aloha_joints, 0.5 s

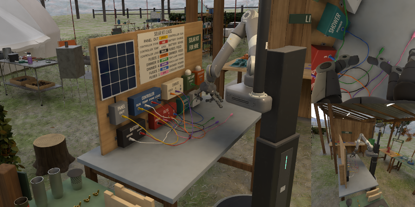R joints 48 49 50 138 68 -51 76, 530 -41 155, 45 -14 -88, -69 -68 -24, 20, tips 0 -23 158, 30 125 157, 0 21 160, -30 125 156. Torso joints 897. Base. Camera -923 1364 851, 78 -53 -33, -57 -82 -4
[0.834, 0.864, 0.869, 2.400, 1.185, -0.884, 1.323, 0.13, 0.000, -0.023, 0.158, 0.030, 0.125, 0.157, 0.000, 0.021, 0.160, -0.030, 0.125, 0.156, 0.897, 0.000, 0.000, 0.000]

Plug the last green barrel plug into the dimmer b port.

[0.661, 0.913, 0.743, 2.236, 1.650, -0.969, 1.259, 0.13, 0.000, -0.023, 0.158, 0.030, 0.124, 0.157, 0.000, 0.021, 0.160, -0.030, 0.125, 0.156, 0.897, 0.000, 0.000, 0.000]
